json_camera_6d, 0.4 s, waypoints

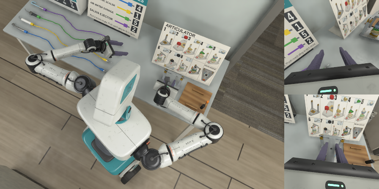R 173 -84 1415, 30 -39 87, 89 44 -11, 31. L -121 -293 1501, 66 -7 75, 43 85 -31, 68. Base. Camera 1426, 5 -36 -93
{"right": {"position": [0.173, -0.084, 1.415], "rotation": [0.335, -0.809, -0.483, 0.892, 0.437, -0.114], "gripper": 0.031}, "left": {"position": [-0.121, -0.293, 1.501], "rotation": [0.615, -0.525, -0.589, 0.432, 0.849, -0.306], "gripper": 0.068}, "base": [0.000, 0.000, 0.000]}

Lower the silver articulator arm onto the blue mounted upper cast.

{"right": {"position": [0.172, -0.079, 1.427], "rotation": [0.335, -0.809, -0.483, 0.892, 0.437, -0.114], "gripper": 0.000}, "left": {"position": [-0.121, -0.293, 1.501], "rotation": [0.615, -0.525, -0.589, 0.432, 0.849, -0.306], "gripper": 0.068}, "base": [0.000, 0.000, 0.000]}
